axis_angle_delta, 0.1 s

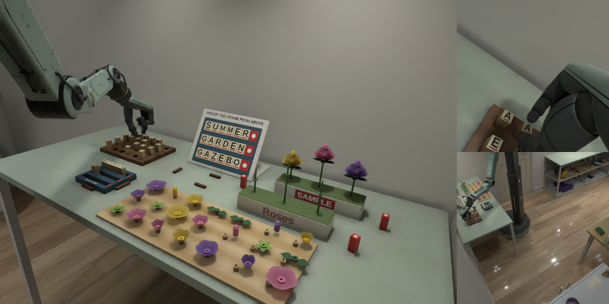R 279 656 56, 2 1 -100, 75 66 2, 9, tips 20 36 148, 21 76 150, 8 52 90, -13 49 80. Camera 351 -544 445, 22 90 -38, 97 -23 3

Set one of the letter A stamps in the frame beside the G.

position: 0.0 0.0 -0.7; rotation: 0.97 -0.24 -0.10 0.1; gripper: 0.9; thumb: -0.1 -0.1 0.0; index: 0.0 0.0 0.0; middle: 0.0 0.0 0.0; ring: 0.0 0.0 0.0
